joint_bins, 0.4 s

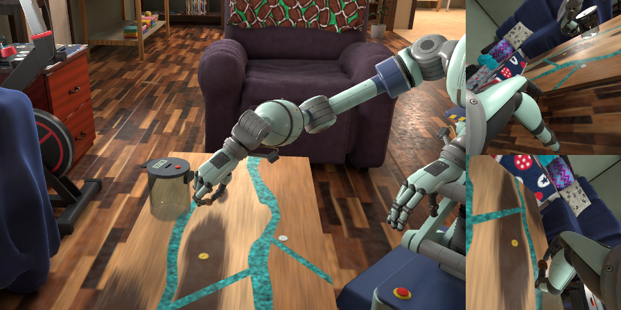R joints 48 39 -33 75 28 -66 7, 698 -418 515, 7 -31 -95, 100 7 5, 10, tips 17 29 107, 18 63 108, 7 44 65, -10 42 58. L joints 50 19 -62 125 24 -100 57, 448 -19 561, 5 -3 -100, -94 33 -6, 96, tips 15 12 123, 21 -106 124, 4 -106 125, -13 -107 122. Torso joints 25. Camera 1318 357 1083, -61 -68 -41, -74 67 1

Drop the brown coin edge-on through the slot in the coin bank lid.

135 146 118 140 114 135 97 0 128 128 128 128 128 128 128 128 128 128 128 128 128 128 128 128 128 128 128 255 128 128 128 128 128 128 128 128 128 128 128 128 128
